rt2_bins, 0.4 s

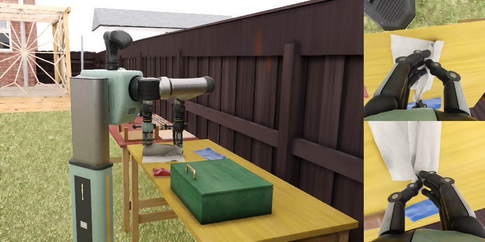R 531 -111 99, 11 9 -99, 74 66 14, 0, tips 0 -13 145, 23 -2 146, 0 5 148, -23 -1 146. L 397 37 99, 6 6 -100, 74 67 9, 0, tips 0 11 145, 23 4 145, 0 -6 148, -23 2 145. Base. Camera -1277 -1286 634, 83 53 -18, 54 -84 1

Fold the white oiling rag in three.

0 107 109 123 132 124 128 255 128 128 128 128 128 128 128 128 128 128 128 128 109 110 122 132 125 128 255 128 128 128 128 128 128 128 128 128 128 128 128 128 128 128
